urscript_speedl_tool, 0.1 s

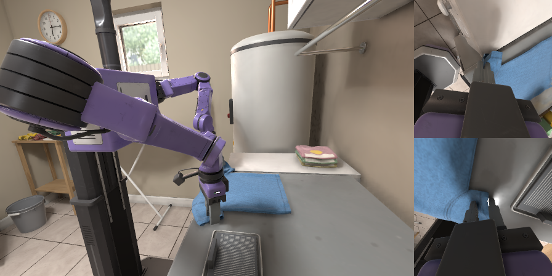R -6 359 476, -1 100 5, 30 5 -95, 25. L 46 338 815, 36 93 -13, 62 -34 -71, 3. Base. Camera 1222, -2 25 97, 100 6 0

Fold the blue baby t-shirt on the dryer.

speedl(in_tool([0.001, -0.003, -0.005, 0.03, -0.03, 0.00]), a=5) # right
rq_move(206) # right
speedl(in_tool([0.000, 0.000, 0.000, 0.00, 0.00, 0.00]), a=5) # left
rq_move(249) # left
set_base([0.000, 0.000, 0.00])
